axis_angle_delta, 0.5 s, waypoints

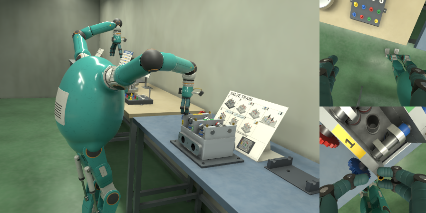R 292 -463 1033, 1 -1 -100, -79 -62 0, 14, tips 0 -15 129, 12 15 130, -12 16 131. L 339 428 1255, 0 0 -100, 0 -100 0, 126, tips 0 75 145, 12 -74 147, -12 -74 147. Base. Camera -639 -1468 1400, 58 77 -24, 81 -59 7

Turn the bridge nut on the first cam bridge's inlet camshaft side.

right position: -1.2 -2.1 -0.1; rotation: 0.54 0.84 -0.09 0.7; gripper: 1.4; thumb: 0.0 -0.1 0.1; index: 0.0 0.0 0.1; middle: 0.0 -0.2 0.0
left position: -0.2 0.2 0.0; rotation: -0.57 -0.82 -0.02 0.1
base: 0.0 0.0 0.0
